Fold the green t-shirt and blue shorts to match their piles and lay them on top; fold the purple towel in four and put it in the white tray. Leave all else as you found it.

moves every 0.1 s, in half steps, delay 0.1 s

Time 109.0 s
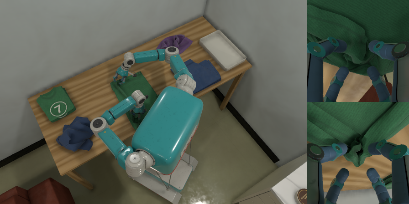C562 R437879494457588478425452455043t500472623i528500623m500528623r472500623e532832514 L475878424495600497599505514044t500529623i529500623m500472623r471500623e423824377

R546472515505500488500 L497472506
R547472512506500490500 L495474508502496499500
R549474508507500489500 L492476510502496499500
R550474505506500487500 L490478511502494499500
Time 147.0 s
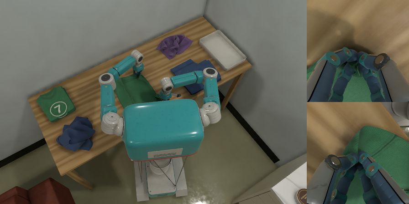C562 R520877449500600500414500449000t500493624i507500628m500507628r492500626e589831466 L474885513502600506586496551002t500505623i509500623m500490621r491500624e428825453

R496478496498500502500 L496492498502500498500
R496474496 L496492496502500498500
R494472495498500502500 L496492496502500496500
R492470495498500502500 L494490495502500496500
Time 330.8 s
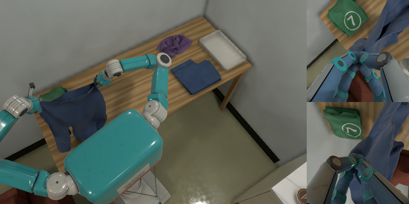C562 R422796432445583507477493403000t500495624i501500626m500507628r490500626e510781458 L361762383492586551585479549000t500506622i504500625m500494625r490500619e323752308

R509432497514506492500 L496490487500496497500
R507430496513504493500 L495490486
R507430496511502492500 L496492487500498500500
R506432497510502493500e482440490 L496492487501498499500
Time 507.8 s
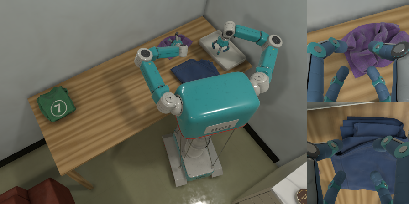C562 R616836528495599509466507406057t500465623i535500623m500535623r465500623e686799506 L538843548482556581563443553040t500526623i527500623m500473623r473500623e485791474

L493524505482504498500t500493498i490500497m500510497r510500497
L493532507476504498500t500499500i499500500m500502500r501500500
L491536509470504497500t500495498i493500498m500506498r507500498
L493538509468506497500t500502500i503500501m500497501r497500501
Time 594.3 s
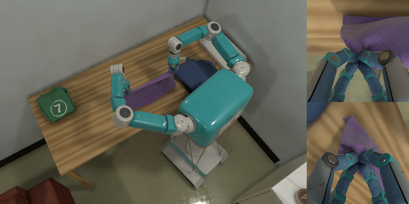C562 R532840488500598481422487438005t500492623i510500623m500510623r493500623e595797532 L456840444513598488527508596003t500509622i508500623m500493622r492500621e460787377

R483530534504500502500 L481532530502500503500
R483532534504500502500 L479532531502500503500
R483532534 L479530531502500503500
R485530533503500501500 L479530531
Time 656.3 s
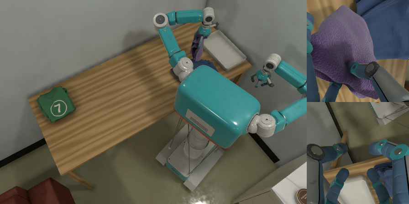C562 R663826451500600500415500553042t500472624i528500623m500528623r472500623e713788402 L584820534500600499592500460005t500489616i575500622m500470621r424500622e511777531

L493496495
hold
hold
hold
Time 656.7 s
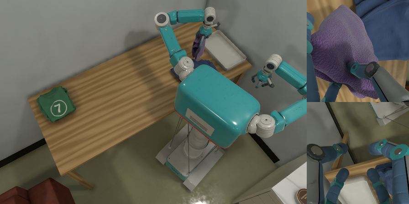C562 R664826450500600500416500555042t500472624i528500623m500528623r472500623e713788401 L586820535500600500591500459005t500489616i575500622m500470621r424500622e513777532

hold
hold
B500500500
hold
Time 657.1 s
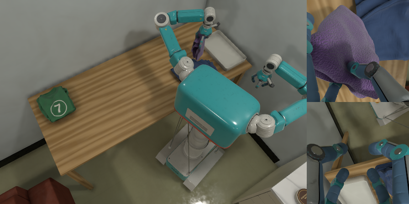C562 R664826450500600500416500554042t500472624i528500623m500528623r472500623e713788401 L585820535500600499591500459005t500489617i575500622m500470621r424500622e513777532

L501498502
R501498493500502500500 L508496498500502500500 E502499
R498496487 L504494494 E517490
R498496496 E544475
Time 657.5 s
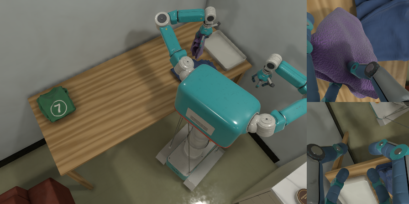C562 R664826450500600500417500555042t500472624i528500623m500528623r472500623e714788402 L587820535500600499591500459005t500489617i575500622m500470621r424500622e514777533

R499498503 L496498500 E570460
R499498503500498500500 E581454
L495496497 E568461
hold
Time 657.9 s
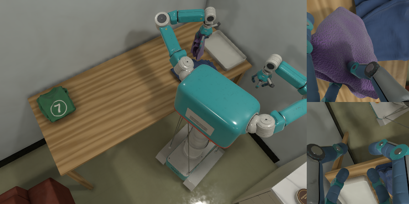C562 R664826450500600500416500555042t500472624i528500623m500528623r472500623e714788401 L586820535500600499591500458005t500489617i575500622m500470621r424500622e514777533

L496498499500500500500
hold
hold
hold
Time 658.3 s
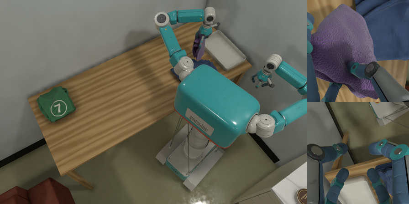C562 R664826450500600500416500555042t500472624i528500623m500528623r472500623e713788401 L586820535500600499591500459005t500489616i575500622m500470621r424500622e513777533

hold
hold
hold
hold
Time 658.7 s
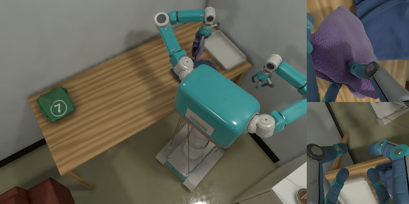C562 R664826450500600500416500555042t500472624i528500623m500528623r472500623e713788401 L586820535500600499591500459005t500489617i575500622m500470621r424500622e513777533

hold
hold
hold
hold
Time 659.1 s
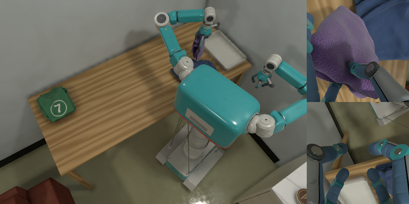C562 R664826450500600500416500555042t500472624i528500623m500528623r472500623e713788401 L586820535500600499591500459005t500489617i575500622m500470621r424500622e513777533

hold
hold
hold
hold
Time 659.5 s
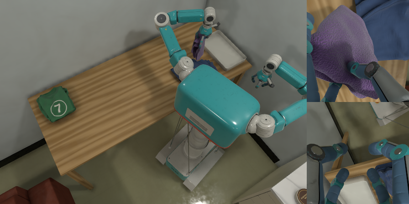C562 R664826450500600500416500555042t500472624i528500623m500528623r472500623e713788401 L586820535500600499591500459005t500489616i575500622m500470621r424500622e513777533

hold
hold
hold
hold
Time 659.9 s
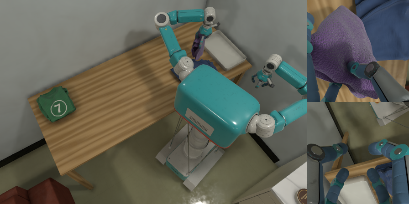C562 R664826450500600500416500555042t500472624i528500623m500528623r472500623e713788401 L586820535500600499591500459005t500489617i575500622m500470621r424500622e513777533

hold
hold
hold
hold
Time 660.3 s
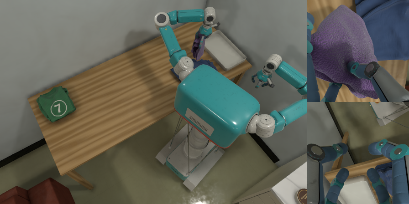C562 R664826450500600500416500555042t500472624i528500623m500528623r472500623e713788401 L586820535500600499591500459005t500489617i575500622m500470621r424500622e513777533

hold
hold
hold
hold
hold
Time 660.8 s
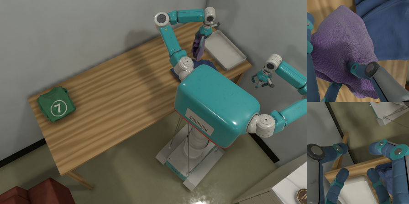C562 R664826450500600500416500555042t500472624i528500623m500528623r472500623e713788401 L586820535500600499591500459005t500489617i575500622m500470621r424500622e513777533

hold
hold
hold
L502496502502502500500
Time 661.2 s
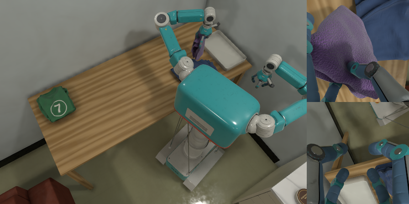C562 R664826450500600500416500555042t500472624i528500623m500528623r472500623e713788401 L586820535500600499591500459005t500489617i575500622m500470621r424500622e513777533

L507496507502504500500
L511498513502506502500
L514498517502508502500
L518498522504510504500
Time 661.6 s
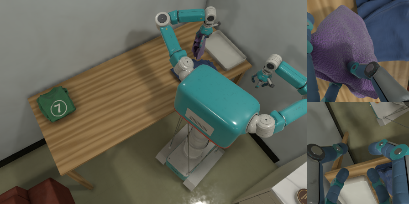C562 R664826450500600500416500555042t500472624i528500623m500528623r472500623e713788401 L587820537499600500590501457005t500489616i575500622m500470621r424500622e515777533

L523498528506512503500
L527498532506514503500
L529498535506514503500
L532498537506516503500
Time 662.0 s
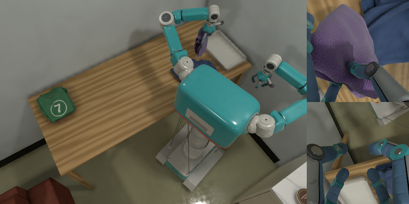C562 R664826450500600500416500555042t500472624i528500623m500528623r472500623e713788401 L592820543497600504586505450005t500489616i575500622m500470621r424500622e522779536

L534500537506516503500
L534500537507516505500
L534502537509516505500
L534502537509516505500
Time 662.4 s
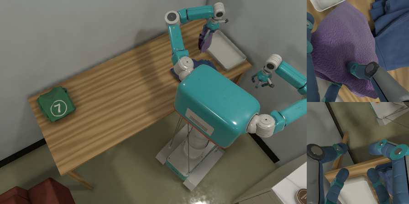C562 R664826450500600500416500555042t500472624i528500623m500528623r472500623e713788401 L599821551494599509580510441005t500488616i575500622m500470621r424500622e531781539

L534500537507516505500
L534500537507516505500
L534502537509516507500
L533504535509516509500
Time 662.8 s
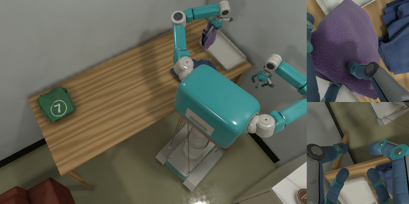C562 R664826450500600500416500555042t500472624i528500623m500528623r472500623e713788401 L607822560491599514572516433005t500488616i575500622m500470621r424500622e541782540

L533506535509514509500m500542472
L535506535509514509500
L535508535509516509500
L533508533509516509500
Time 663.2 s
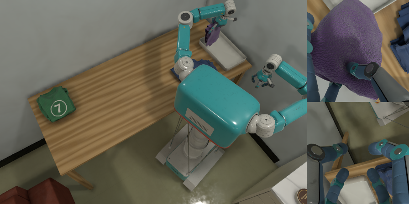C562 R664826450500600500416500555042t500472624i528500623m500528623r472500623e713788401 L615824568486597522563525427004t500488616i575500622m500470621r424500622e552783540

L533508531509514507500
L531508529509514507500
L526508526507512507500
L522506520507510505500
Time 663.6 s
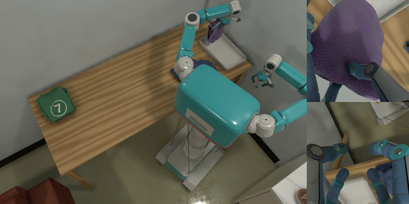C562 R664826450500600500416500555042t500472624i528500623m500528623r472500623e713788401 L622826575483594529553534422004t500488616i575500622m500470622r424500622e562784539

L518502516506508503500
L511500511504506502500
L509500507502504502500
hold
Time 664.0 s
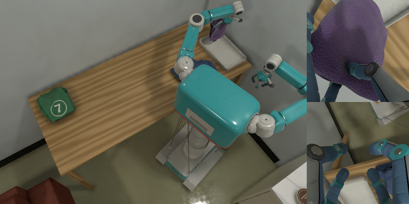C562 R664826450500600500416500555042t500472624i528500623m500528623r472500623e713788401 L626828580481592533547538421004t500488616i575500622m500470622r424500622e568785537

L502498500500502500500
hold
L498496498
hold
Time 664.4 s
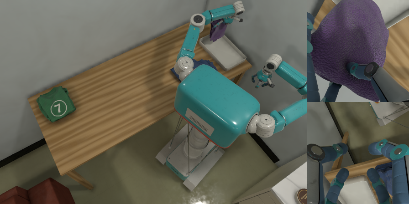C562 R664826450500600500416500555042t500472624i528500623m500528623r472500623e713788401 L627828580481592534546539420004t500488616i575500622m500470622r424500622e569785537

hold
L498496498
hold
L498496498
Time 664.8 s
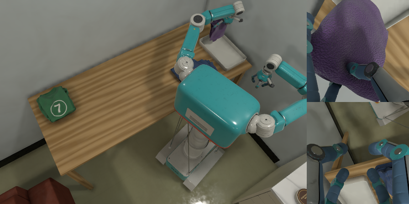C562 R664826450500600500416500555042t500472624i528500623m500528623r472500623e713788401 L627828580481592534546539420004t500488616i575500622m500470622r424500622e569785537

hold
hold
hold
hold
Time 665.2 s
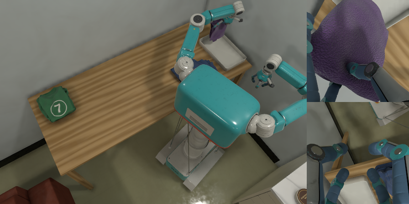C562 R664826450500600500416500555042t500472624i528500623m500528623r472500623e713788401 L627828580481592534546539420004t500488616i575500622m500470622r424500622e569785537

hold
L498498500
L498498502
L499500506
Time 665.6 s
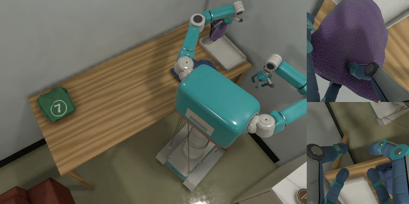C562 R664826450500600500416500555042t500472624i528500623m500528623r472500623e713788401 L627828580481592534546539420004t500488616i575500622m500470622r424500622e569785537

L499502508502500502500
L497504508
L497506510502500502500
L497508514502500502500
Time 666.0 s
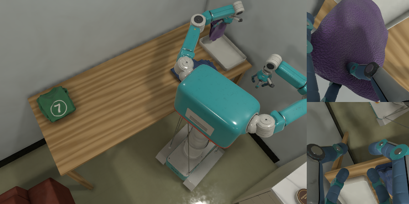C562 R664826450500600500416500555042t500472624i528500623m500528623r472500623e713788401 L627829582480592534546540421004t500488616i575500622m500470622r424500622e570786537

L497510514504502502500
L497512514504502502500
L497512514504500502500
L497514512504500502500
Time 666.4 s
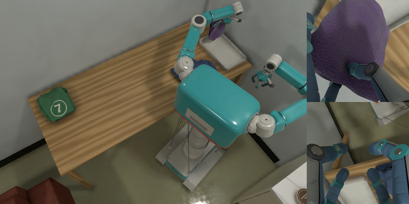C562 R664826450500600500416500555042t500472624i528500623m500528623r472500623e713788401 L626832586479591537545542421004t500488616i575500622m500470622r424500622e571787537

L497518510504500502500
L499520508504500502500
L499520506504500502500
L498520504504502504500
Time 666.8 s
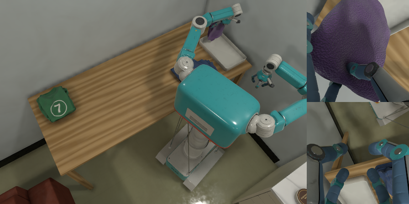C562 R664826450500600500416500555042t500472624i528500623m500528623r472500623e713788401 L626836589478589539545545423004t500488615i575500622m500470622r424500622e572790536

L498522504504502504500
L498524502504500502500t500482480
L498522500506500501500
L502520496504500502500
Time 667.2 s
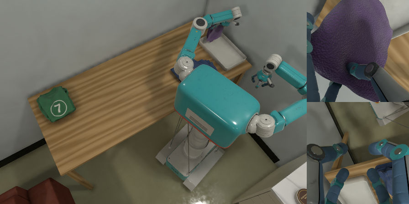C562 R664826450500600500416500555042t500472624i528500623m500528623r472500623e713788401 L626842590476588542544548424004t500488615i575500622m500470622r424500622e573792536

L503520492502500502500
L505520488502500502500
L507518483502500502500
L508516481502500502500
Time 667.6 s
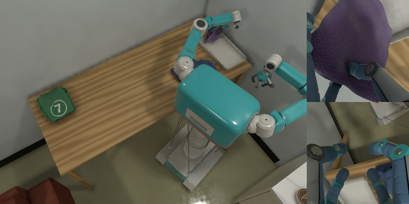C562 R664826450500600500416500555042t500472624i528500623m500528623r472500623e713788401 L627847589475586544543551425004t500488615i575500622m500470622r424500622e573795536

L510516481504500502500
L510516481
L508516481
L508514481502500502500
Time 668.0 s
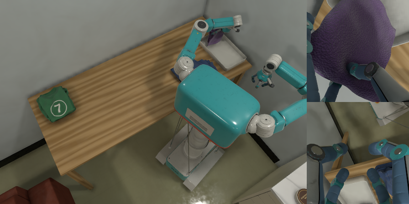C562 R664826450500600500416500555042t500472624i528500623m500528623r472500623e713788401 L629851585474585546543553427004t500488615i575500622m500470622r424500622e575797536

L508514481
L510514481
L508512481502500500500
L510510481
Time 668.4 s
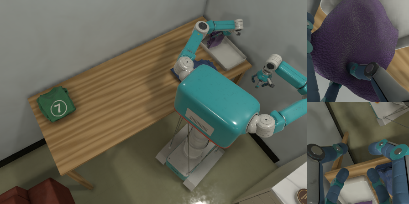C562 R664826450500600500416500555042t500472624i528500623m500528623r472500623e713788401 L631855581473584547542554427004t500488615i575500622m500470622r424500622e576799535

L510510481502500502500
L509510483
L507508483
L507504485502502500500
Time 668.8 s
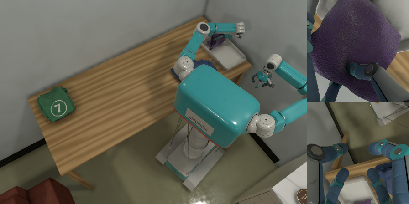C562 R664826450500600500416500555042t500472624i528500623m500528623r472500623e713788401 L633858577472583548542555428004t500488615i575500622m500470622r424500622e578800534

L507504487
L505502488
L503502490
L501500494
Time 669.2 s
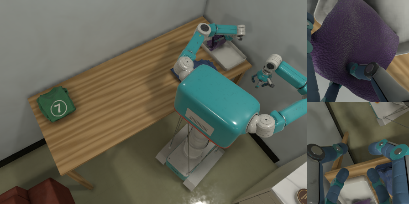C562 R664826450500600500416500555042t500472624i528500623m500528623r472500623e713788401 L635860575473583549541556428004t500488615i575500622m500470622r424500622e579801534

L501500494500500502500
hold
hold
hold
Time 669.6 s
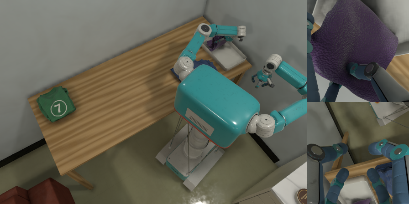C562 R664826450500600500416500555042t500472624i528500623m500528623r472500623e713788401 L635860574472583549541556428004t500488615i575500622m500470622r424500622e580802533

hold
hold
L500498498
L502500496502500500500
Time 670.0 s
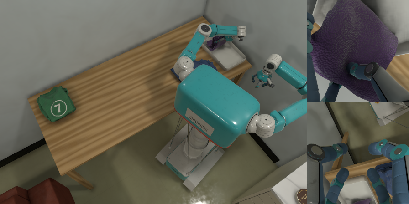C562 R664826450500600500416500555042t500472624i528500623m500528623r472500623e713788401 L635860574472583549541556428004t500488615i575500622m500470622r424500622e580802533

L503502492
L503502490
L503504490
L505506489
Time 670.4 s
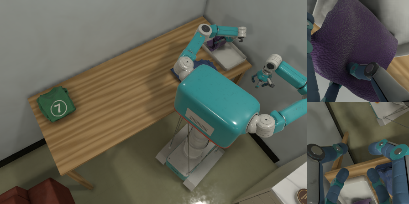C562 R664826450500600500416500555042t500472624i528500623m500528623r472500623e713788401 L636861573472582549541557429004t500488615i575500622m500470622r424500622e581802533

L507508487502500500500
L509510483502500502500
L508512481
L510512481502500502500
